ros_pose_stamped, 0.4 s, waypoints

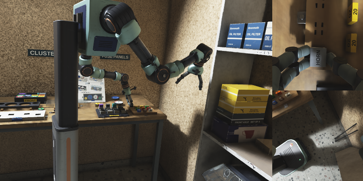R 608 -131 319, 9 42 -90, 85 -50 -15, 126, tips 0 -75 146, 12 74 147, -12 74 147. L 476 370 46, 34 -6 -94, -18 -98 0, 21, tips 0 20 146, 12 -18 147, -12 -18 147. Base. Camera -286 -1057 561, 48 85 -24, 88 -47 7
right_pose: {position: {x: 0.6077, y: -0.1309, z: 0.3190}, orientation: {x: -0.853, y: -0.472, z: -0.147, w: 0.168}}
right_gripper: {position: 0.1261}
right_thumb: {thumb_x: 0.0000, thumb_y: -0.0749, thumb_z: 0.1456}
right_index: {index_x: 0.0115, index_y: 0.0736, index_z: 0.1467}
right_middle: {middle_x: -0.0115, middle_y: 0.0736, middle_z: 0.1467}
left_pose: {position: {x: 0.4758, y: 0.3701, z: 0.0464}, orientation: {x: 0.981, y: -0.089, z: 0.172, w: 0.016}}
left_gripper: {position: 0.0211}
left_thumb: {thumb_x: 0.0000, thumb_y: 0.0200, thumb_z: 0.1459}
left_index: {index_x: 0.0115, index_y: -0.0185, index_z: 0.1469}
left_middle: {middle_x: -0.0115, middle_y: -0.0180, middle_z: 0.1475}
base: {forward: 0.0000, left: 0.0000, turn_left: 0.000}

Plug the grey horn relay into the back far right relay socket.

right_pose: {position: {x: 0.6078, y: -0.1308, z: 0.3190}, orientation: {x: -0.853, y: -0.472, z: -0.146, w: 0.168}}
left_pose: {position: {x: 0.4757, y: 0.3702, z: 0.0461}, orientation: {x: 0.981, y: -0.089, z: 0.172, w: 0.016}}
left_gripper: {position: 0.0021}
left_thumb: {thumb_x: 0.0000, thumb_y: -0.0204, thumb_z: 0.1189}
left_index: {index_x: 0.0115, index_y: 0.0127, index_z: 0.1305}
left_middle: {middle_x: -0.0115, middle_y: 0.0141, middle_z: 0.1299}
